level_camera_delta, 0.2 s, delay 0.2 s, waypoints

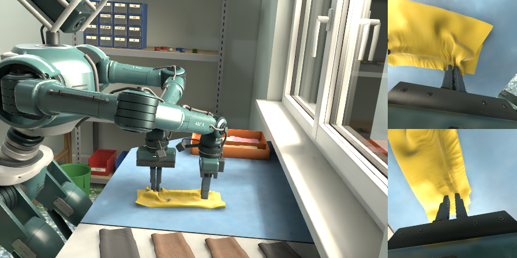R 60 488 1019, -5 100 1, -3 -2 100, 14. L -86 487 1041, 1 100 0, -100 1 0, 3. Base. Camera 1242, 2 28 96, 100 -6 0

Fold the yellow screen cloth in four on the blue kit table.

R511501499500501499500 L500500500500500500503 B501501500
